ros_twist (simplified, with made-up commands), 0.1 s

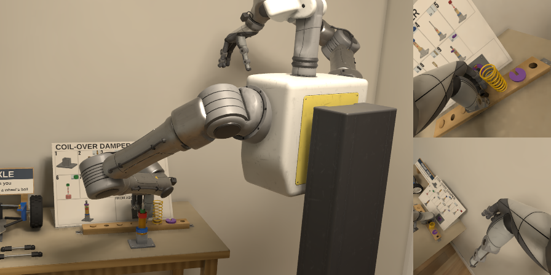R 525 -204 583, 0 0 -100, 100 0 0, 104, tips 9 -10 133, 25 112 135, 7 113 135, -11 113 131. L 657 47 41, 0 0 -100, -92 38 0, 21, tips 16 -33 134, 26 -71 135, 7 -69 135, -11 -43 70. Base. Camera -839 1092 734, 74 -64 -21, -65 -76 6

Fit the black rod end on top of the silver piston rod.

right_twist: {linear: {x: 0.000, y: 0.000, z: 0.000}, angular: {x: 0.00, y: 0.00, z: 0.00}}
right_gripper: {position: 0.104}
right_thumb: {thumb_x: 0.000, thumb_y: 0.000, thumb_z: 0.000}
right_index: {index_x: 0.000, index_y: 0.000, index_z: 0.000}
right_middle: {middle_x: 0.000, middle_y: 0.000, middle_z: 0.000}
right_ring: {ring_x: 0.000, ring_y: 0.000, ring_z: 0.000}
left_twist: {linear: {x: 0.000, y: 0.000, z: 0.000}, angular: {x: 0.00, y: 0.00, z: 0.00}}
left_gripper: {position: 0.025}
left_thumb: {thumb_x: 0.000, thumb_y: 0.000, thumb_z: 0.000}
left_index: {index_x: 0.000, index_y: 0.000, index_z: 0.000}
left_middle: {middle_x: 0.000, middle_y: 0.000, middle_z: 0.000}
left_ring: {ring_x: 0.000, ring_y: 0.000, ring_z: 0.009}
cmd_vel: {linear: {x: 0.000, y: 0.000}, angular: {z: 0.00}}
